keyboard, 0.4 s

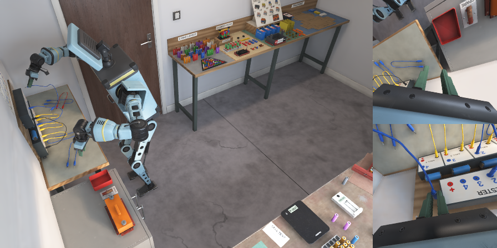R -1166 1131 1664, -48 83 -29, 52 0 -85, 11. L -629 1199 1068, -26 97 3, -11 0 -99, 30. Base. Camera 1432, -1 68 73, 100 2 0

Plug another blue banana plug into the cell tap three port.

R> d41 f102 s37 x11
